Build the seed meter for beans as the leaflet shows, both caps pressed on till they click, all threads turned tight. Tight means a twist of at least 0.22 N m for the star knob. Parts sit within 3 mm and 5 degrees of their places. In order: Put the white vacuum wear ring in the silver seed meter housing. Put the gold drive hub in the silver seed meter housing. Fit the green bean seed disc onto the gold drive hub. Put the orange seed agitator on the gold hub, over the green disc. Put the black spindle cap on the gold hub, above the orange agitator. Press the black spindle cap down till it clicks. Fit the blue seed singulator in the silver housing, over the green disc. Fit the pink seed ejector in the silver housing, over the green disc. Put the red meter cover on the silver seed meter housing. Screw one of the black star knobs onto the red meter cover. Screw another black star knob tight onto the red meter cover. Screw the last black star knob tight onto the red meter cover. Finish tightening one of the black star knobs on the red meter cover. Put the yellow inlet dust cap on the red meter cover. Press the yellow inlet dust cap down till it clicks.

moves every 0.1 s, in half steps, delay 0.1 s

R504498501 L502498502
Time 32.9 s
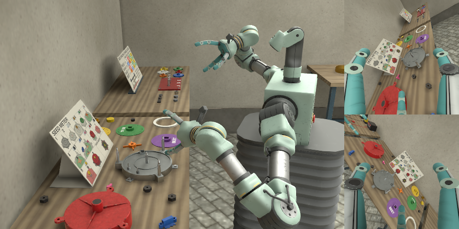C522 R535593633414538466457482589142t500418647i571541647m429541647e594609710 L502633530459529586591511540142t500582647i571459647m429459647e570658445

B504499502
B513498508
R500498502 B525495515
L495498505 B538493523
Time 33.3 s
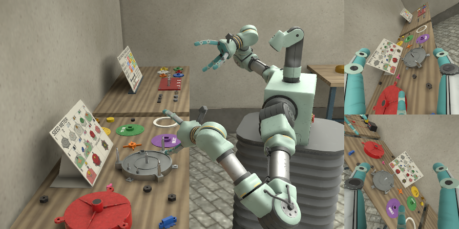C522 R532592633415538464455482588142t500418647i571541647m429541647e588609712 L500633529457529585590511542142t500582647i571459647m429459647e569658447

B548491528
B554491532
B556490533
B554491533
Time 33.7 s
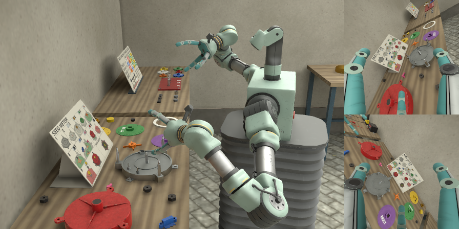C522 R507593637418539457448483584142t500418647i571541647m429541647e559609720 L485633532450530581586511549142t500582647i571459647m429459647e562658454

B549492529
B540493524
B529495517
B515497510
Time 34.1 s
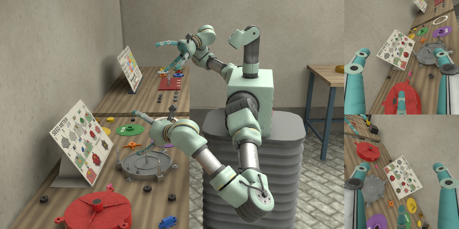C522 R489593638421539452442482580142t500418647i571541647m429541647e534608725 L473633531444529578583510555142t500582647i571459647m429459647e557659459

L510496498
hold
hold
hold
